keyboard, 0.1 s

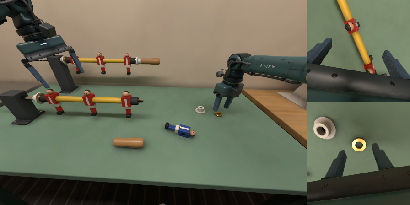R 319 325 456, -1 100 0, 94 1 34, 57. L -319 154 404, 22 98 4, -63 17 -76, 110. Base. Head 4 33. Camera 373, 0 55 84, 100 0 0

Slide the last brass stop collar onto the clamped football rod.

R> a1 l1
